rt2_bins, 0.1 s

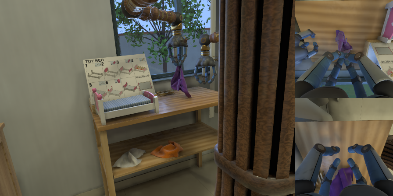R 712 -375 854, 0 0 -100, -68 73 1, 43, tips 0 -31 178, 31 0 179, 0 31 179, -31 0 179. L 741 -176 1001, 0 0 -100, -69 73 0, 0, tips 0 9 178, 12 2 179, -1 -10 181, -12 -2 180. Base. Camera -446 514 1144, 90 -34 -26, -37 -92 -8

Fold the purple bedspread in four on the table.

0 128 128 128 128 128 128 199 128 128 128 128 128 128 128 128 128 128 128 128 128 128 128 128 128 128 255 128 128 128 128 128 128 128 128 128 128 128 128 128 128 128
